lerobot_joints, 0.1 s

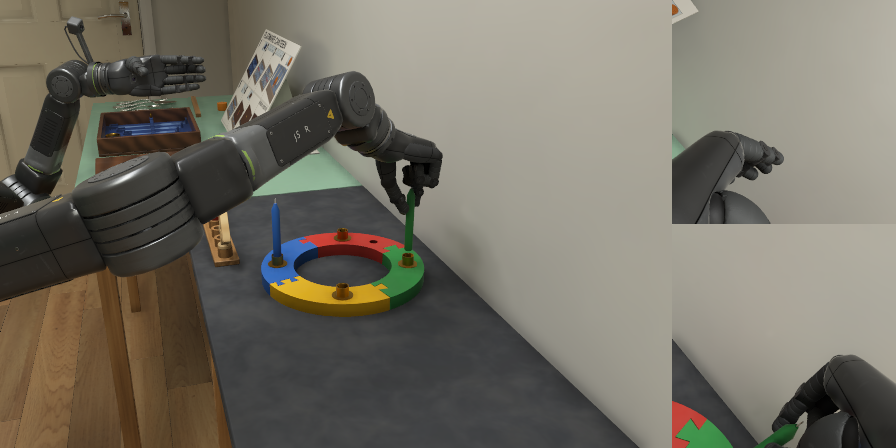R joints 136 38 -104 65 90 -52 22, 776 -262 923, 22 4 -98, 97 13 22, 2, tips 15 35 124, 16 58 126, 7 45 63, -10 43 56, -22 42 50. L joints 66 45 -1 121 70 -55 99, 568 202 1072, 29 -95 9, -96 -29 -1, 96, tips 15 12 123, 21 -106 124, 4 -106 125, -13 -107 122, -28 -104 102. Torso joints 78. Camera 244 -996 1255, 45 81 -38, 87 -49 0
{"right_j1.pos": 135.5, "right_j2.pos": 38.2, "right_j3.pos": -104.5, "right_j4.pos": 65.0, "right_j5.pos": 90.3, "right_j6.pos": -52.1, "right_j7.pos": 22.5, "right_grip.pos": 2, "right_thumb_x.pos": 15.1, "right_thumb_y.pos": 34.7, "right_thumb_z.pos": 124.5, "right_index_x.pos": 16.2, "right_index_y.pos": 57.6, "right_index_z.pos": 125.5, "right_middle_x.pos": 6.7, "right_middle_y.pos": 44.9, "right_middle_z.pos": 63.2, "right_ring_x.pos": -9.9, "right_ring_y.pos": 42.9, "right_ring_z.pos": 55.9, "right_little_x.pos": -21.7, "right_little_y.pos": 41.8, "right_little_z.pos": 50.5, "left_j1.pos": 66.4, "left_j2.pos": 45.3, "left_j3.pos": -0.8, "left_j4.pos": 120.8, "left_j5.pos": 69.9, "left_j6.pos": -55.5, "left_j7.pos": 99.2, "left_grip.pos": 100, "left_thumb_x.pos": 15.0, "left_thumb_y.pos": 12.0, "left_thumb_z.pos": 123.1, "left_index_x.pos": 21.1, "left_index_y.pos": -105.6, "left_index_z.pos": 124.2, "left_middle_x.pos": 4.0, "left_middle_y.pos": -106.2, "left_middle_z.pos": 125.3, "left_ring_x.pos": -12.6, "left_ring_y.pos": -106.9, "left_ring_z.pos": 121.5, "left_little_x.pos": -28.1, "left_little_y.pos": -104.4, "left_little_z.pos": 102.2, "t1.pos": 78.0}

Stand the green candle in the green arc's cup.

{"right_j1.pos": 135.4, "right_j2.pos": 38.3, "right_j3.pos": -104.5, "right_j4.pos": 65.3, "right_j5.pos": 90.1, "right_j6.pos": -51.9, "right_j7.pos": 22.7, "right_grip.pos": 0, "right_thumb_x.pos": 16.1, "right_thumb_y.pos": 43.3, "right_thumb_z.pos": 122.1, "right_index_x.pos": 17.2, "right_index_y.pos": 50.5, "right_index_z.pos": 122.5, "right_middle_x.pos": 6.7, "right_middle_y.pos": 44.9, "right_middle_z.pos": 63.2, "right_ring_x.pos": -10.0, "right_ring_y.pos": 43.1, "right_ring_z.pos": 55.8, "right_little_x.pos": -21.3, "right_little_y.pos": 41.8, "right_little_z.pos": 50.4, "left_j1.pos": 66.4, "left_j2.pos": 45.3, "left_j3.pos": -0.8, "left_j4.pos": 120.8, "left_j5.pos": 69.9, "left_j6.pos": -55.5, "left_j7.pos": 99.3, "left_grip.pos": 100, "left_thumb_x.pos": 15.0, "left_thumb_y.pos": 11.9, "left_thumb_z.pos": 123.1, "left_index_x.pos": 21.1, "left_index_y.pos": -105.6, "left_index_z.pos": 124.2, "left_middle_x.pos": 4.0, "left_middle_y.pos": -106.2, "left_middle_z.pos": 125.3, "left_ring_x.pos": -12.6, "left_ring_y.pos": -106.9, "left_ring_z.pos": 121.5, "left_little_x.pos": -28.2, "left_little_y.pos": -104.4, "left_little_z.pos": 102.2, "t1.pos": 78.0}
